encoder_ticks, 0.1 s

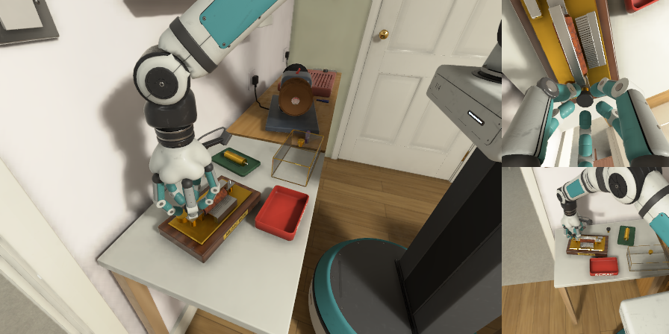R joints -27 59 69 0 52 -65, 653 306 100, 0 -1 -100, -4 100 -1, 32, tips 0 -24 147, 23 -7 146, 14 19 146, -14 19 147, -22 -8 146. Torso joints 720. Camera 446 606 443, 20 -78 -59, -96 -27 2
1737,2723,2831,2045,2639,1313,32,0,-24,147,23,-7,146,14,19,146,-14,19,147,-22,-8,146,720

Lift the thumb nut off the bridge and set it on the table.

1738,2723,2831,2047,2642,1607,32,0,-24,146,23,-7,146,14,19,146,-14,19,147,-22,-8,146,720
